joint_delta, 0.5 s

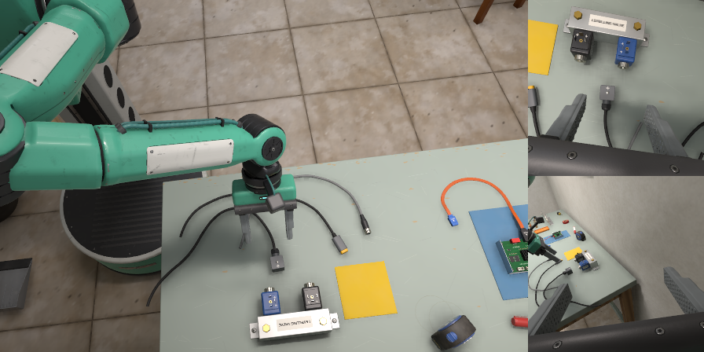R joints 37 11 -13 131 -120 86 -5, 521 -36 358, 44 85 -30, 89 -46 3, 110. L joints 108 -11 117 126 -65 -74 59, 459 500 136, 47 -1 -88, -2 -100 0, 69. Torso joints 553. Camera 710 502 846, -47 0 -88, 11 99 -5

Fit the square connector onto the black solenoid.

L445509548456580547533487
